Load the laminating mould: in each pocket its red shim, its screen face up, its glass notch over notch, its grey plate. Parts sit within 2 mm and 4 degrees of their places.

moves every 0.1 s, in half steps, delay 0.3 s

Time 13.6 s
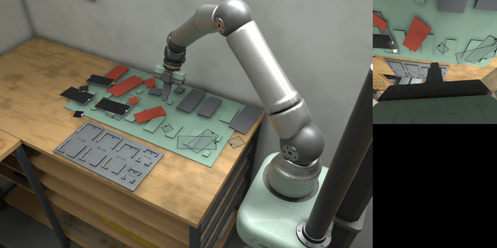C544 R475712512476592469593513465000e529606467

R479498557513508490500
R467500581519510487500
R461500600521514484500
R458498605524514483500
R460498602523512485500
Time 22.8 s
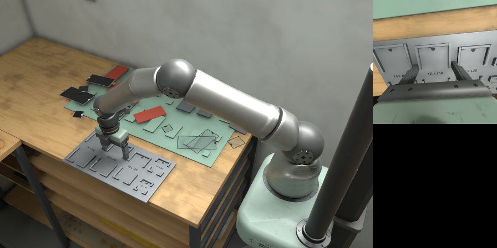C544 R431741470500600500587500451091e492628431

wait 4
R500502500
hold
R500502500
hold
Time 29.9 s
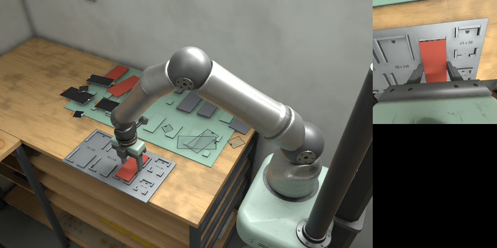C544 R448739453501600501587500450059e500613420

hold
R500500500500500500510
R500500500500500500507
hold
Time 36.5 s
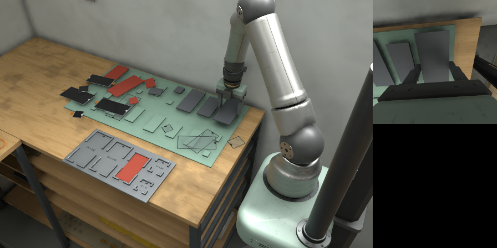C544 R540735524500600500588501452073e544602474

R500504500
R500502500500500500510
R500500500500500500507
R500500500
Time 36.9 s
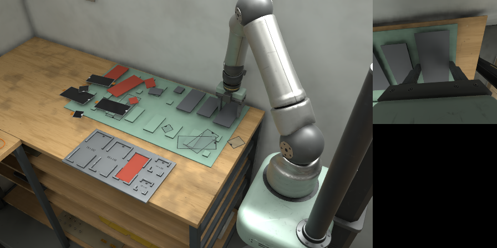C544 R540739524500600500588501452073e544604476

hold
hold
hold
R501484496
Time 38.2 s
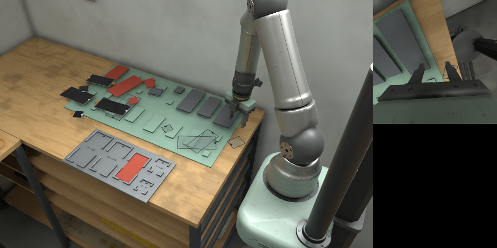C544 R546733500495600501566504425054e550592463

R502504491
hold
hold
hold
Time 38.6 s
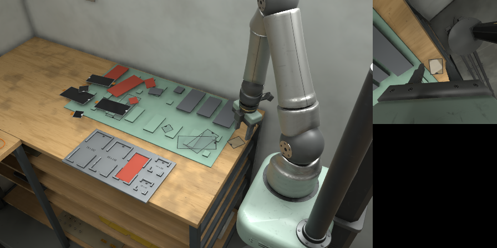C544 R549735489494600502552505415054e555589461

R494518498499500502495
R489536494497502500500
R493536496
R494528498
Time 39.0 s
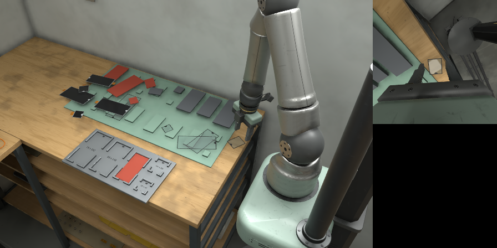C544 R549735488494600502552505415054e555590461

R498520499
R499512502
R500506500
hold
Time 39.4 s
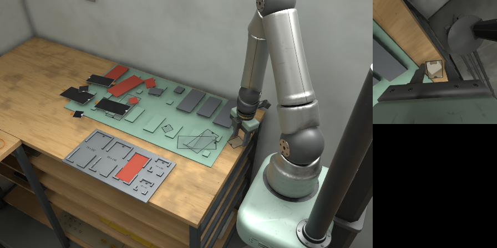C544 R548743488494600500551503414049e556595470

R500504500502500501491
hold
R496504505
hold
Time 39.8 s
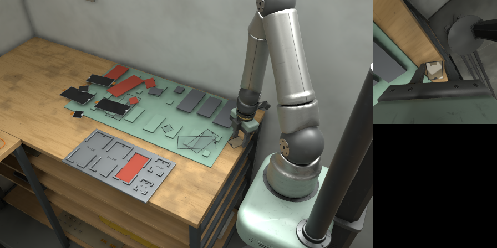C544 R548743487494600500551503414049e557596472

R499504502500500500495
hold
hold
R497488503
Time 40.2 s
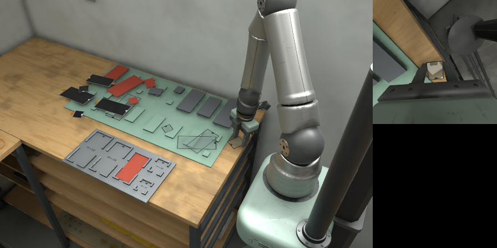C544 R548743487494600501551504414043e557596472

R494470508
R480454528500496500500
R474458538
R483480520
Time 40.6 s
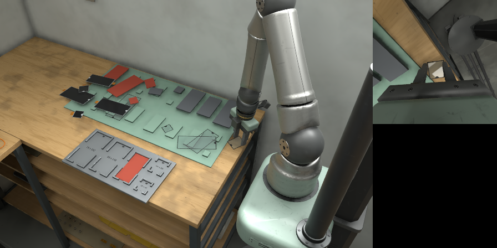C544 R547741488494600500551504414038e556595470

hold
R500500500500500500503
R500500500
R500500500
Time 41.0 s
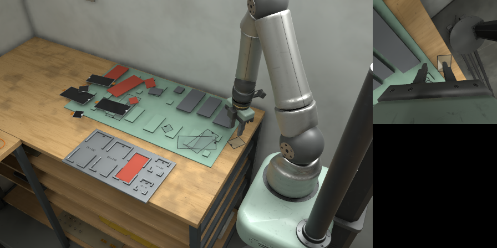C544 R544735493494600500553504415038e549591461

hold
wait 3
R516500484500502500509
R528500469500504500513
R526500472
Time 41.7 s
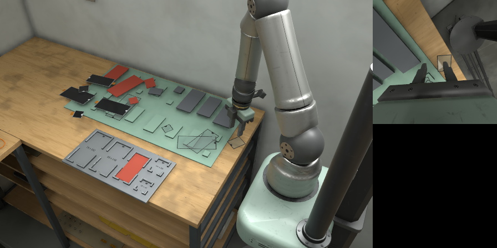C544 R543735493494600500553504415041e549591461

R516500484
R508500494500502500500
hold
hold
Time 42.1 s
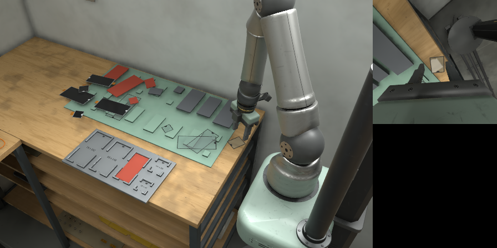C544 R548735488494600501552504414054e554590461

hold
R498520499
R497536500
R499536502
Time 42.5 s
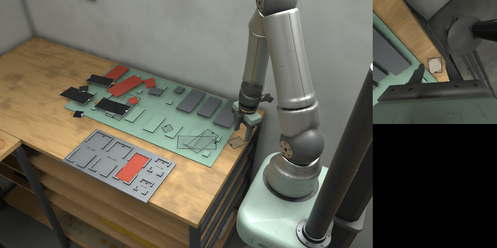C544 R549735488494600501551504414054e554590461

R498528499
R498520499
R499512502
R500506500
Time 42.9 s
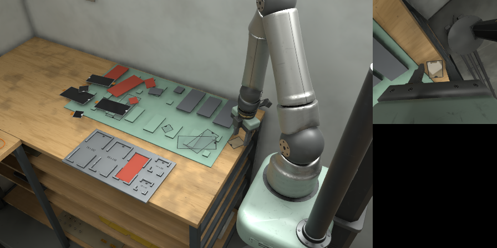C544 R548741487494600501551504414054e556594468

hold
hold
R500504500501500498486
hold
hold
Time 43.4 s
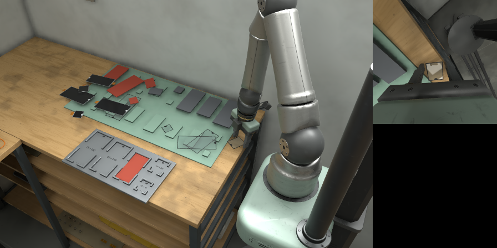C544 R548743487494600501551504414054e557596472

R497504503
hold
R499504502502500501495
hold
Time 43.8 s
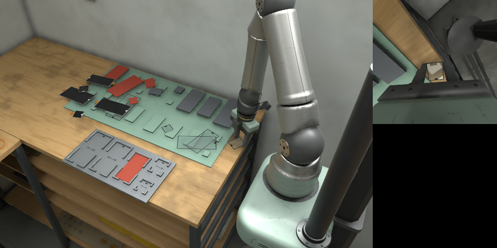C544 R548743487495600501551503414043e556596472

hold
R497486503
R492468509
R476454529500498500500e464476447
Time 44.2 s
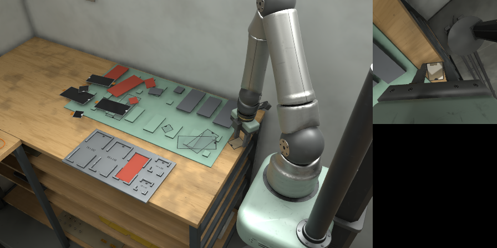C544 R548743487495600501551504414043e556596472

R472460537500496500500e465484458
R486482520e481494479
Re495500496
R500500500500500500503
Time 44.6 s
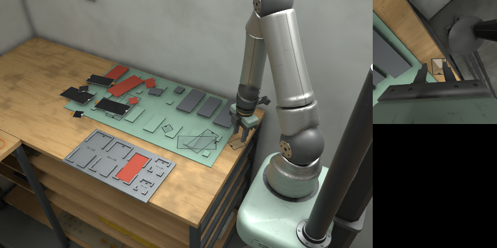C544 R546737490494600501551504414038e552592464

hold
hold
hold
hold
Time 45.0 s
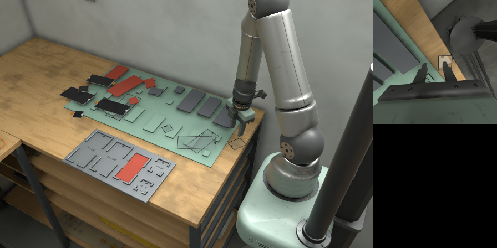C544 R544735493494600501552504415041e549591461

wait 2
R475494495500504500503
R444488490500510500517
R416490485500522497500
R400494483498534496514
R393496479498538496500
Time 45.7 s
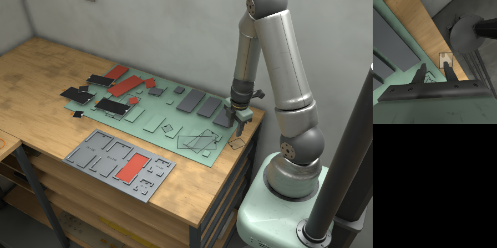C544 R540734492494600501550504414057e548591460

R391496478498540496506
R393496479500540497500
R397498480500538497500
R420498483498532499500
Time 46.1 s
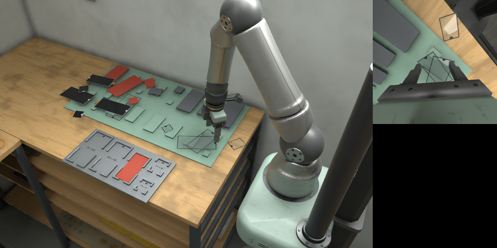C544 R518732488497600501527502404078e531593448

R442498489498522499500
R465498495498512499500
R483500496500506500500
hold
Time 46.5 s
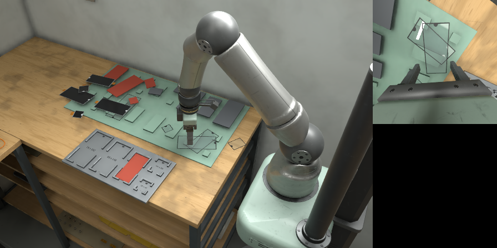C544 R498732484500600500501500400078e517599436

R500500500
hold
hold
R500500500
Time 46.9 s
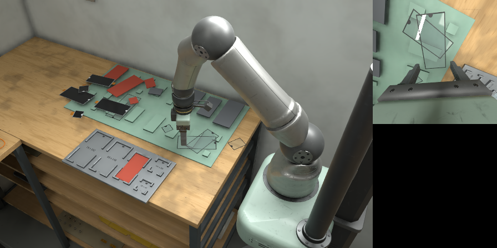C544 R494732484500600500497500400078e514600433

hold
R500504500
R500518500
R499534502500502500500
R497536500
R498528499
R500518500
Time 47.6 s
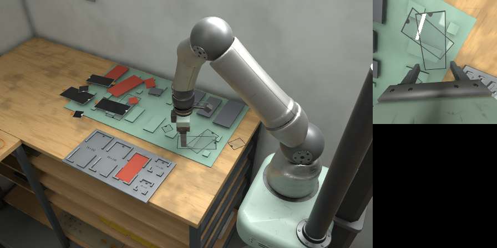C544 R494734484500600500496500400078e513601434

R500512500
R500506500
hold
hold
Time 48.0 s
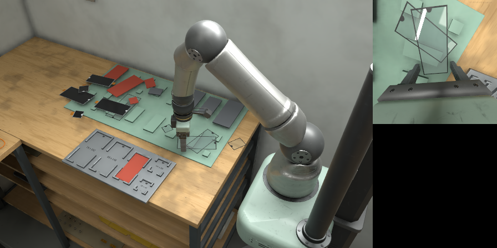C544 R494740484500600500496500400078e510605437

R500500500500500500486
hold
hold
hold
hold
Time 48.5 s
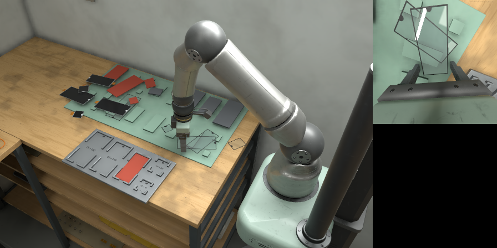C544 R494741484500600500496500400073e510606438

R500500500500500500495
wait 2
R497484503
R490468510500498500500
R466466529500488500500
R437472552500476500500
R417484569500464500500
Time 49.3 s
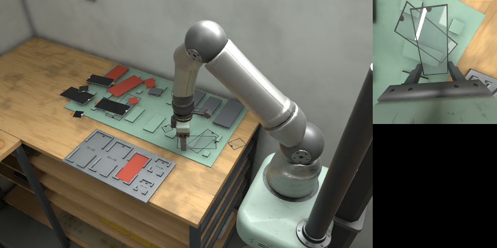C544 R494738484500600500496500400067e511604436

R409494575500454500500
R407500579500450500500
R409502575500452500500
R428508560502464501500
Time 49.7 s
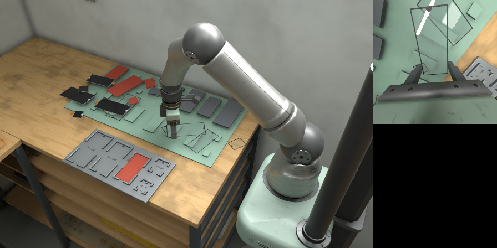C544 R481733494500600500513500401067e508608439

R449514543500476503500
R470512524500488503500
R485508511
R495504503
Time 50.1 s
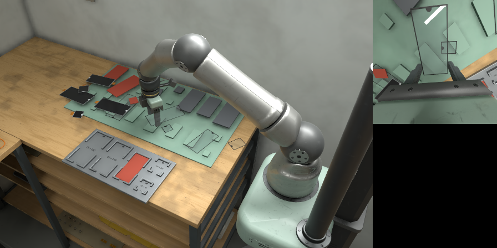C544 R461734511501600500548500412067e501623451

R499502502500500500500
hold
hold
R500512500
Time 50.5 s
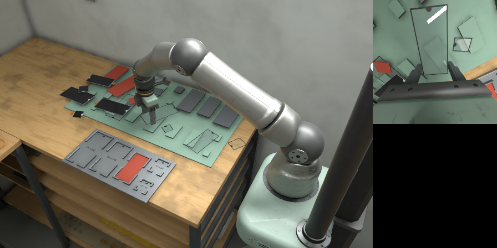C544 R458736514500600500551500414067e500625452

R500524500
R500524500501498498500
R499514502
R500504500500500500500
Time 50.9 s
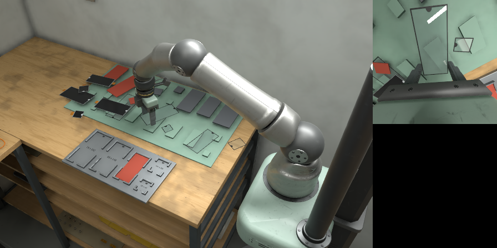C544 R458738514500600500551500414067e500626453

R500502500500500500510
R500500500500500500507
hold
hold
